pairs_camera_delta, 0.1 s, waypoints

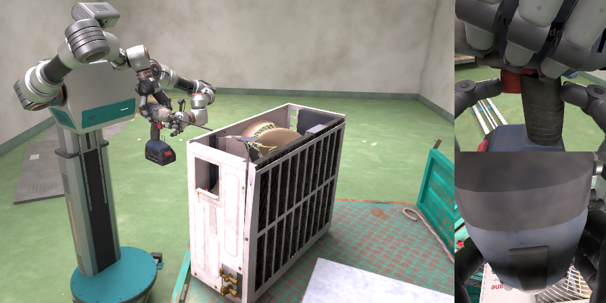R -274 -144 1436, 28 94 21, 65 -34 68, 57, tips 0 -38 145, 23 32 147, 0 36 147, -23 34 147. L -276 -108 1462, -64 21 -74, -76 -25 59, 50, tips 0 36 131, 23 -84 142, 0 -32 132, -23 -84 142. Base. Camera 1583, 1 -92 -39

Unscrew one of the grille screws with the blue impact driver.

R: position x=+1 y=-5 z=-2 rotation rx=-0.1 ry=-1.0 rz=-0.5 grip=-15 thumb thumb_x=+0 thumb_y=+33 thumb_z=-10 index index_x=+0 index_y=-18 index_z=-4 middle middle_x=+0 middle_y=-20 middle_z=-4 ring ring_x=+0 ring_y=-19 ring_z=-4 | L: position x=+0 y=+0 z=+0 rotation rx=-0.1 ry=+0.0 rz=-0.1 grip=-16 thumb thumb_x=+0 thumb_y=-4 thumb_z=-1 index index_x=+0 index_y=+2 index_z=+1 middle middle_x=+0 middle_y=+10 middle_z=-4 ring ring_x=+0 ring_y=+2 ring_z=+1 | base forward=+0 left=+0 turn_left=+0.0
